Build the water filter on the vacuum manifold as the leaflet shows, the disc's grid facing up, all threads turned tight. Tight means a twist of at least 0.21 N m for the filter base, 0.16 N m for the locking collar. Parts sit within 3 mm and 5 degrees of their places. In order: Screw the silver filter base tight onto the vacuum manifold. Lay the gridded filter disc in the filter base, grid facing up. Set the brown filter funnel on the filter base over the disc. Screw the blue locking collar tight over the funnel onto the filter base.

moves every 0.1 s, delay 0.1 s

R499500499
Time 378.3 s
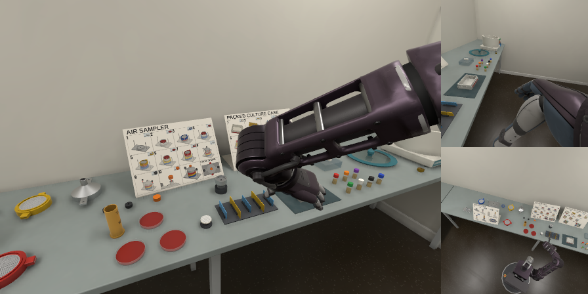C524 R539569342499588548600500502081t513490603i518589604m503590605r489590602l476588586e560501282 E493524

E509501
E531503
E563506
E597508
E623511
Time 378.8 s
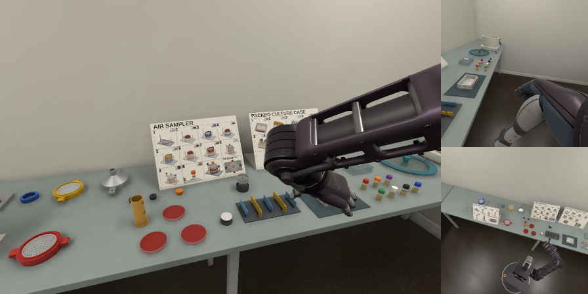C525 R557569335507588548599500486081t513490603i518589604m503590605r489590602l476588586e568500272 E502525

E638512
E641513
R499499500 E631511
E608509
E576507
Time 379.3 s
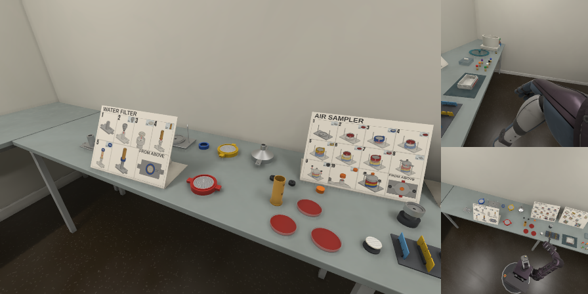C529 R614568272536588531565500424081t513490603i518589604m503590605r489590602l476588586e581499217 E543529

hold
hold
hold
hold
hold
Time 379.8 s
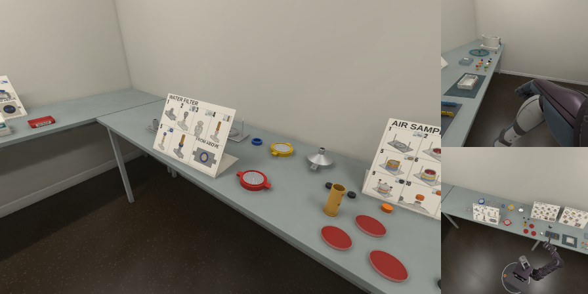C530 R621567249542588523549500413081t513490603i518589604m503590605r489590602l476588586e577499202 E554530

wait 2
E495501
E480504
E455509
E426516
E398522
E373528
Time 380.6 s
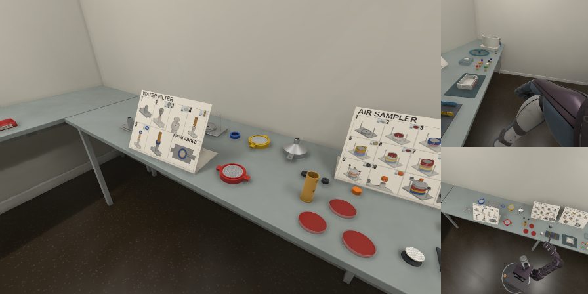C531 R618567262539588528558500419081t513490603i518589604m503590605r489590602l476588586e580498210 E548531

E353532
E340534
E332536
E332536
E340535
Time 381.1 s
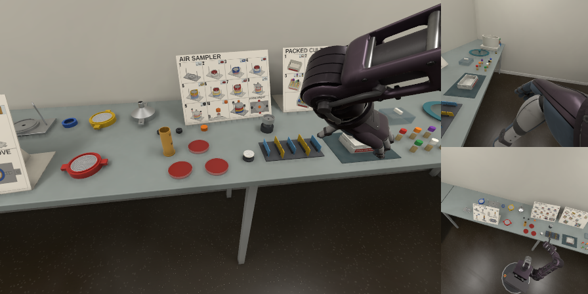C541 R555563338506588548599500488081t513490603i518589604m503590605r489590602l476588586e567494275 E501541

E353532
E373527
E399522
E429515
E459509
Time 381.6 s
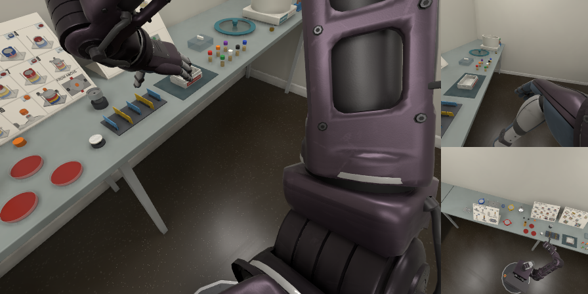C551 R464559347471588538580500560081t513490603i518589604m503590605r489590602l476588586e517491310 E457551

hold
hold
hold
hold
hold
hold
